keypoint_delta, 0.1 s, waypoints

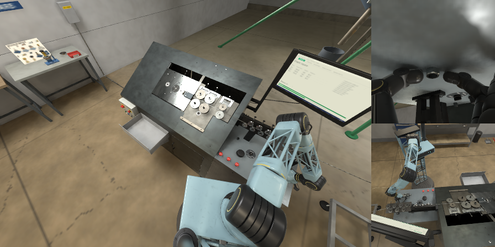R 760 1082 304, -18 88 44, -97 -8 -24, 35, tips 0 -30 157, 30 124 158, 0 29 160, -30 125 157. Base. Camera 1940, 0 79 61, 100 0 0

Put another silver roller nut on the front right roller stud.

R499504500503500501494498499t500498502i500502498m500499500r500500500
